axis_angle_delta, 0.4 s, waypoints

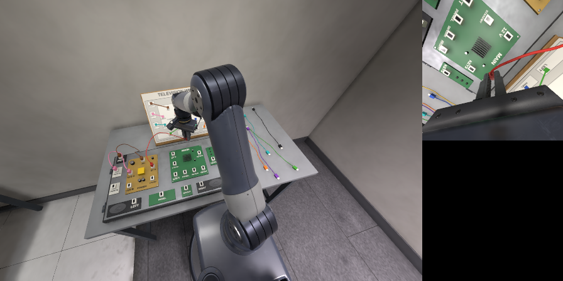R 519 132 144, -7 4 -100, 58 81 -1, 11. Base. Head -15 51. Camera 15 134 722, 61 -16 -78, -26 -97 0

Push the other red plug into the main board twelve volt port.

position: -0.9 4.4 0.0; rotation: 0.34 0.65 0.68 25.9; gripper: 0.0
base: 0.0 0.0 0.0
head: 0.1 0.0
